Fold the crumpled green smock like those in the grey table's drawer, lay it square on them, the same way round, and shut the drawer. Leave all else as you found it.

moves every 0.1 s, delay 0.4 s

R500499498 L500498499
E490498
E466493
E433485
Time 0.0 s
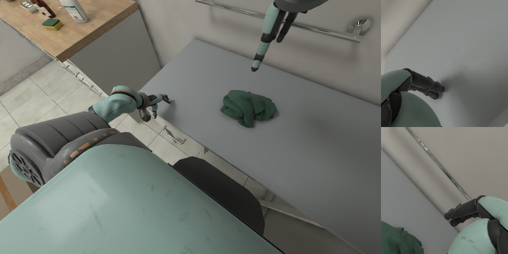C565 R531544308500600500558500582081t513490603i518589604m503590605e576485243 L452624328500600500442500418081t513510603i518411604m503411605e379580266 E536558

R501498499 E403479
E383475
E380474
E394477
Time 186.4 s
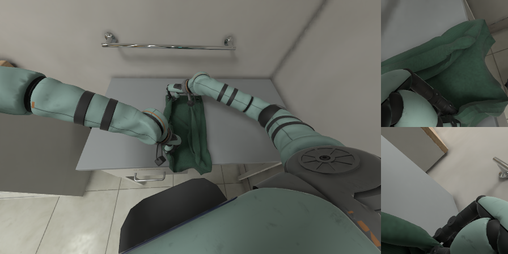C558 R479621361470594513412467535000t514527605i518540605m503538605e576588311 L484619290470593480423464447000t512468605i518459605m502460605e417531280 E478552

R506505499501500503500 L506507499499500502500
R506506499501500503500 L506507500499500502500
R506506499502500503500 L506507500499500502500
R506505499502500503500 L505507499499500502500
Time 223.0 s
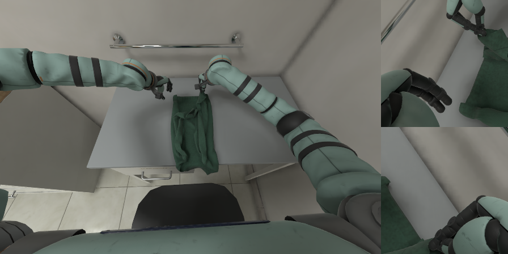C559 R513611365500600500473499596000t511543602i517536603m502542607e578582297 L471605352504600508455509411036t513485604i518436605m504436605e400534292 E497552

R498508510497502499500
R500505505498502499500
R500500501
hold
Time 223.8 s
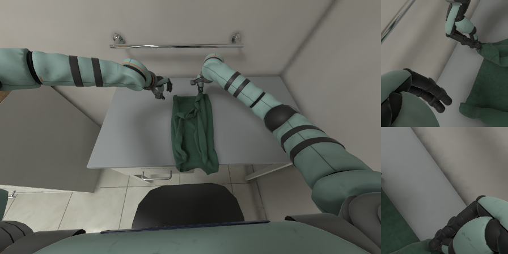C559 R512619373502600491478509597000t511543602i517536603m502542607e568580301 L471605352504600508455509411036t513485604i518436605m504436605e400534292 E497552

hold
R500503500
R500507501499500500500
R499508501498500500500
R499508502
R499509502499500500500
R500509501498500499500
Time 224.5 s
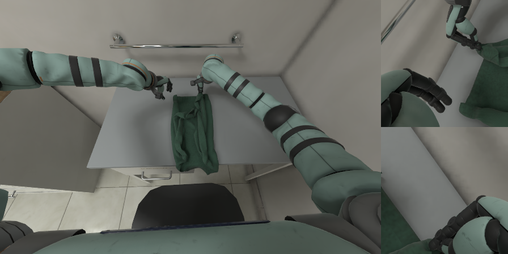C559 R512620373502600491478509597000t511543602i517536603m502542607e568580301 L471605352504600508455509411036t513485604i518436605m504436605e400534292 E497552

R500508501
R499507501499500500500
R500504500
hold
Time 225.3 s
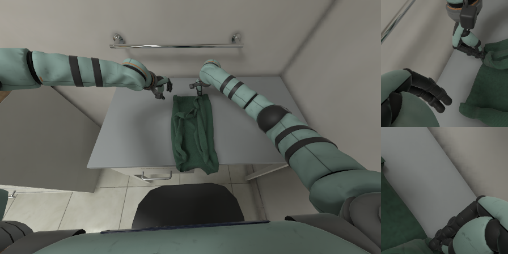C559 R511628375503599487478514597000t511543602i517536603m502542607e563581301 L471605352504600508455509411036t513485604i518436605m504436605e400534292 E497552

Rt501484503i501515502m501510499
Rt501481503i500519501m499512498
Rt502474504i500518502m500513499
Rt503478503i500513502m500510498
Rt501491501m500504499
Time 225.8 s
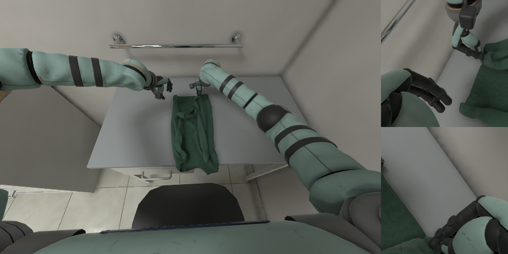C559 R511628375503599487478514597000t511543601i518538603m504545608e563581301 L471605352504600508455509411036t513485604i518436605m504436605e400534292 E497552

R500497499t500499500i500502500m500500499
R500494500
R501491500
R501490501
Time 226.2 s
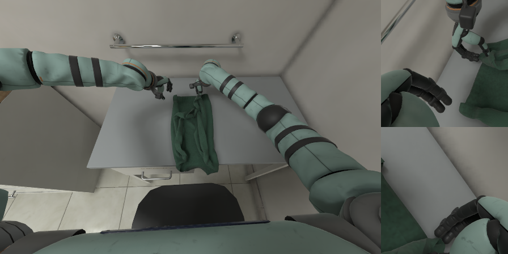C559 R511628375503599487478514597025t513519604i518556605m503559606e563581301 L471605352504600508455509411036t513485604i518436605m504436605e400534292 E497552

R500490501
R500491501
R500490500 L499499498
R500488496501497500500 L494498494501500500500
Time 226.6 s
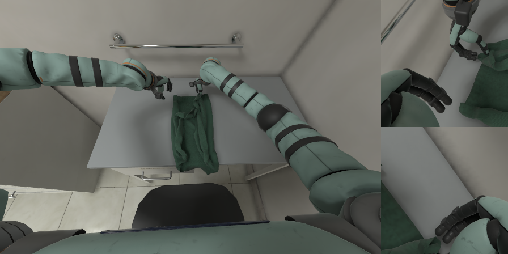C559 R511626376503599487478513597025t513520604i518557605m503558605e563580301 L471605352504600508455509411036t513485604i518436605m504436605e400534292 E497552

R500486492503493501500 L488496489e490497493
R499485490505491502500 L486495487502500499500e487495490
R499486489505491502500 L486495486e484498488
R499486490504492502500 L486496486501500500500
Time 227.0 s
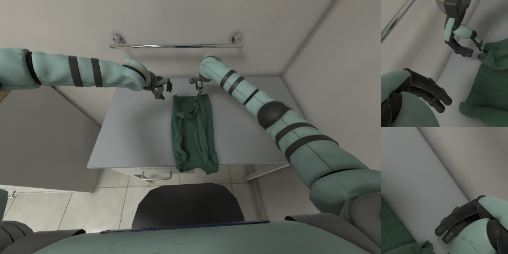C559 R511622376503599487477513596025t513520604i518557605m503558605e562578302 L471605352504600508455509411036t513485604i518436605m504436605e400534292 E497552

R499487491503492501500 L486497487501500500500
R499486491504492501500 L485496488501500499500
R499487490504491502500 L486496488501500499500
R496492485502489502500 L489496488
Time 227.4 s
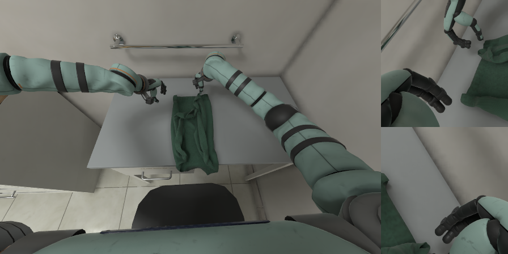C559 R510616373502600494465506593025t513520604i518557605m503558605e569579301 L464604347505599510455512412036t513485604i518436605m504436605e393533287 E497552

R494498481500488501500 L491497488501500500500
R493500480500487500500 L492497489
R493501480500486500500 L492496490501500500500
R493501480500486500500 L492496490
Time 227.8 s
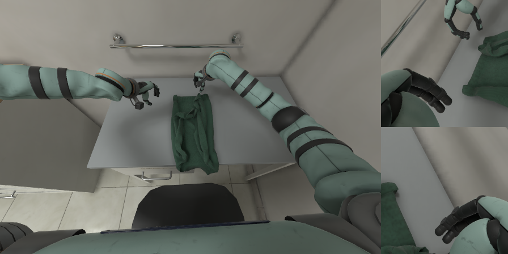C559 R509611369500600500452500588025t513520604i518557605m503558605e574580299 L458602342507599512455514412036t513485604i518436605m504436605e387533281 E497552

R493501480500487500500 L493496489501500499500
R493501480499487500500 L492496490
R493501480499486500500 L492497490
R493501480500486500500 L492497489501500500500
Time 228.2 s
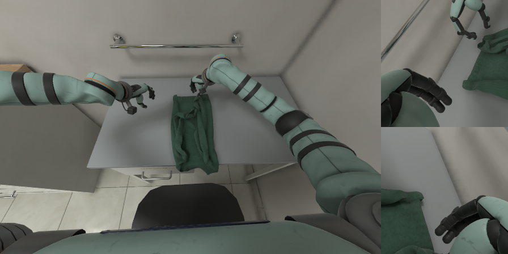C559 R506612361500600501435500576025t513520604i518557605m503558605e577582298 L454601337507599514455515412036t513485604i518436605m504436605e382533276 E497552

R494501481500488500500 L493497490
R497500488499493500500 L496497494
R500499496
L501499499
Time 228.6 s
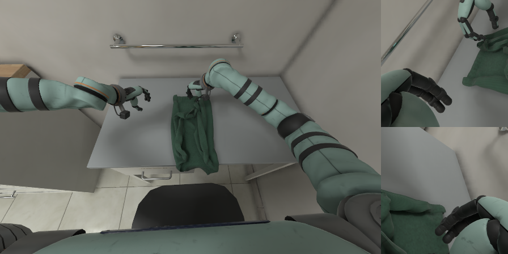C559 R503613352500600500421500561025t513520604i518557605m503558605e579584296 L451600333508599515455517412036t513485604i518436605m504436605e378532271 E497552

hold
hold
hold
R499505498
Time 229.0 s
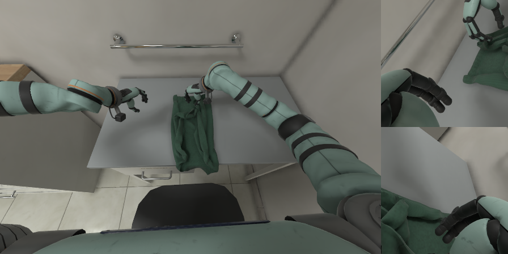C559 R501614348500600500415500553025t513520604i518557605m503558605e580584296 L449600332508598516455517412036t513485604i518436605m504436605e377532269 E497552

R499513497
R499516497501499500500
R498516498
R498516498
R499514497
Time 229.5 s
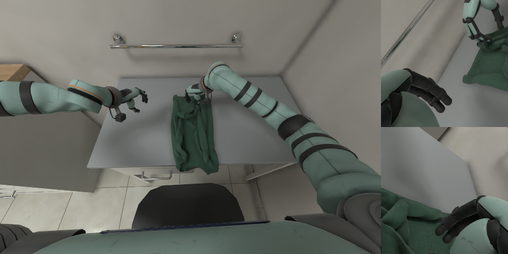C559 R501615348500600500416500554025t513520604i518557605m503558605e580585295 L449600331508598516455517412036t513485604i518436605m504436605e377532268 E497552

R500511498
R500508499
R500506499
R501505499
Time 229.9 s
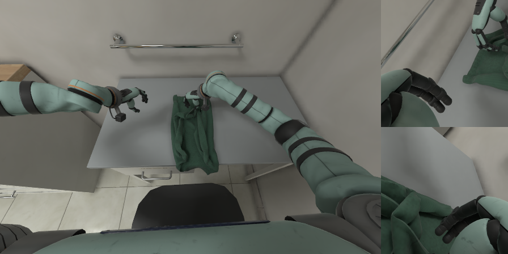C559 R500623347500600500415500553025t513520604i518557605m503558605e578589293 L449600331508598516455517412036t513485604i518436605m504436605e377532268 E497552

R501506499
R501506499
hold
hold
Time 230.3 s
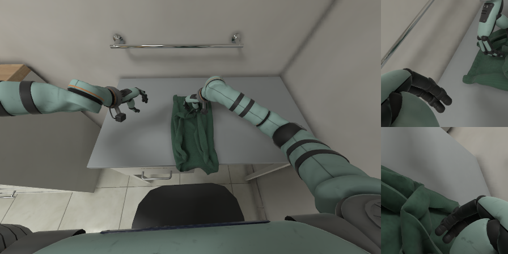C559 R500627347500600500415500553025t513520604i518557605m503558605e578591292 L449600331508598516455517412036t513485604i518436605m504436605e377532268 E497552

hold
Rt500501500
hold
R501499500
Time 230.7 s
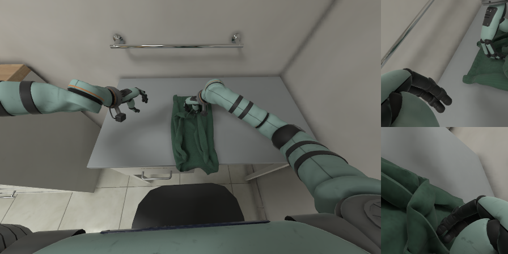C559 R500630347500600500415500553025t513520604i518557605m503558605e578592291 L449600331508598516455517412036t513485604i518436605m504436605e377532269 E497552

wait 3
R501499498500500501500t500504500i500496500m500495500
hold
Ri500496500m500495500
R500498499t500503500i500495500m500495500
Rt499503500m500495500
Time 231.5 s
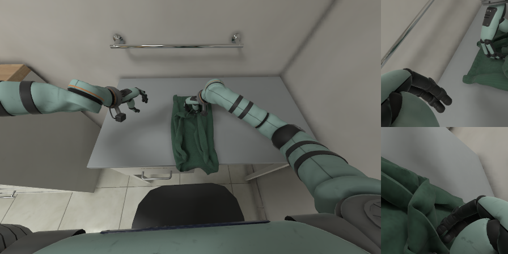C559 R500630347500600500415500553024t513521604i518557605m503558605e578592291 L449600331508598516455517412036t513485604i518436605m504436605e377532269 E497552

Rt499503500i500495500m500495500
Rt500503500i500495500m500495500
Rt500504500i500495500m500495500
Rt500504500i500495500m500495500
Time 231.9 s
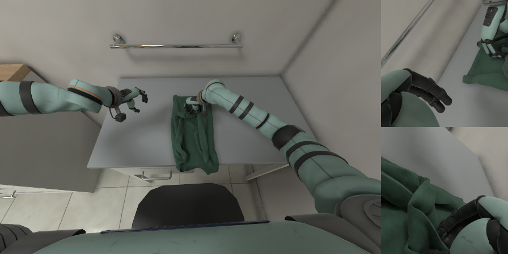C559 R500630347499600500415499553015t513525604i518553605m503552605e578592291 L449600331508598516455517412036t513485604i518436605m504436605e377532269 E497552

Rt500504500i500495500m500495500
Rt500504500i500495499m500495500
Rt500505500i500494499m500494500
Rt500506500i499494498
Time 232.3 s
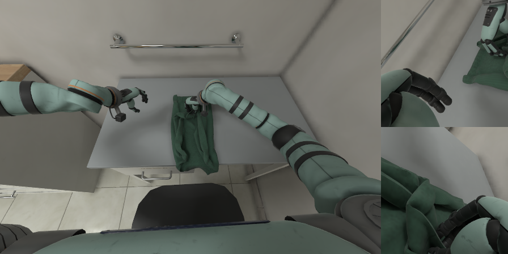C559 R500630347500600500415499553005t513529604i518547605m503546605e578592291 L449600331508598516455517412036t513485604i518436605m504436605e377532269 E497552

Rt501508498m501496498
Rt502520492i498487494m501492495
Rt503530486i497481491m502488493
Rt504532484i496479490m502487493
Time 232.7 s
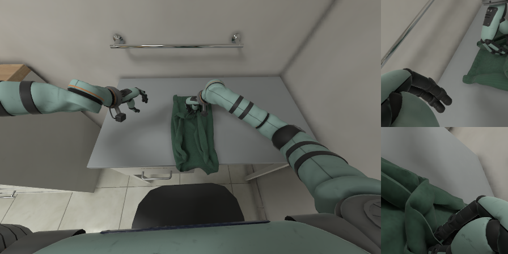C559 R500630347500600500415499553000t513530605i519543606m503542607e578592291 L449600331508598516455517412036t513485604i518436605m504436605e377532269 E497552

hold
hold
R500490500500502500500t505531485i497482490
R499482500500504500500
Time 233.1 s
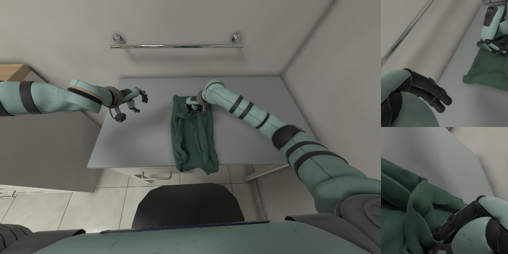C559 R500630347500600500415499553000t512532605i520540605m502540606e578592291 L449600331508598516455517412036t513485604i518436605m504436605e377532269 E497552

R498480500500504500500
R497479500500504500500
R498479500500504500500
R498481501500504500500
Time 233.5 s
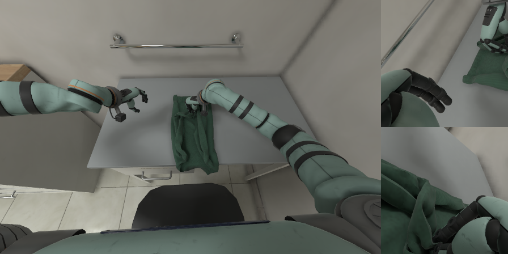C559 R500629347499600500416499554000t511533605i518539605m502540606e578592291 L449600331508598515455517412036t513485604i518436605m504436605e377532268 E497552

R496484506500507500500
R493488511500510500500
R492489513500511500500
R493489513500511500500
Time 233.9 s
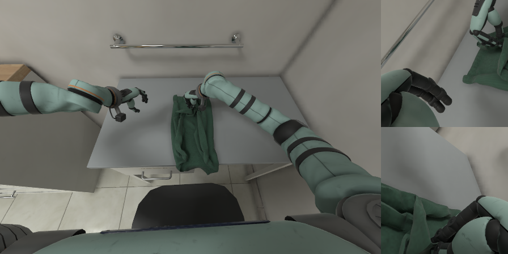C559 R499620348500600500419500559000t511533605i518540605m502540607e578588294 L449600331508598516455517412036t513485604i518436605m504436605e377532268 E497552

R492489514500511500500
R493490514500511499500
R495497512500509499500
R497504511500507499500
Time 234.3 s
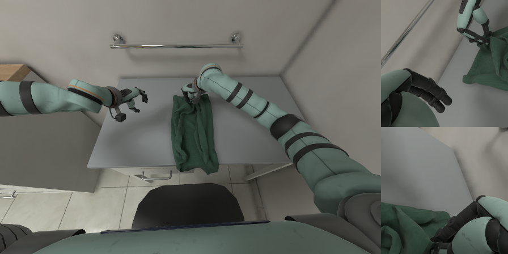C559 R496615352500600500428500570000t511533605i518540605m502540607e574585297 L449600331508598516455517412036t513485604i518436605m504436605e377532268 E497552

R497506511499506499500
R497506512499505500500
R498507512499505500500
R498507511499506499500
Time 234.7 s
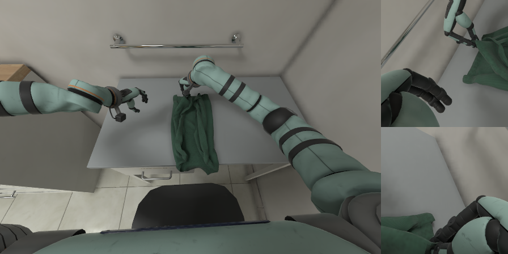C559 R493612359501600499440501580000t511533605i518540605m502540607e567582300 L449600331508598516455517412036t513485604i518436605m504436605e377532268 E497552

R497506511499506499500
R498506510500505499500
R499503506500503499500
R500499501500501500500
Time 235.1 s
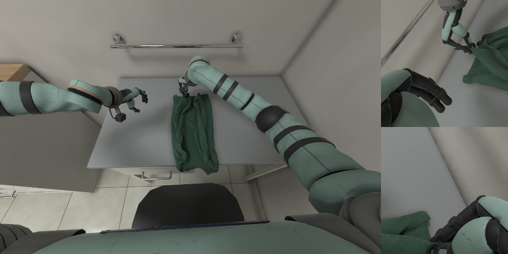C559 R491616364501600497447504585000t511533605i518540605m502540607e561581301 L449600331508598516455517412036t513485604i518436605m504436605e377532268 E497552

hold
hold
hold
hold
